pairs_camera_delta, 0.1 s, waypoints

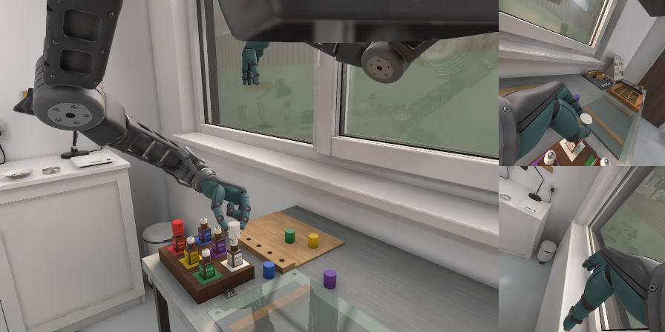R 6 -265 1001, 3 96 26, -27 -24 93, 96, tips 15 -12 123, 21 106 124, 4 106 125, -13 107 122. L -33 128 700, 12 78 -62, -99 8 -9, 11, tips 15 -28 124, 15 -63 125, 6 -45 63, -10 -42 56. Camera 432, -3 -96 -27

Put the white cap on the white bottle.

R: position x=+0 y=+0 z=+0 | L: position x=-1 y=+12 z=+3 rotation rx=+0.7 ry=-0.1 rz=-0.2 grip=-11 thumb thumb_x=+1 thumb_y=-13 thumb_z=-3 index index_x=+2 index_y=+14 index_z=-4 middle middle_x=+0 middle_y=+1 middle_z=+1 ring ring_x=+0 ring_y=+1 ring_z=+1
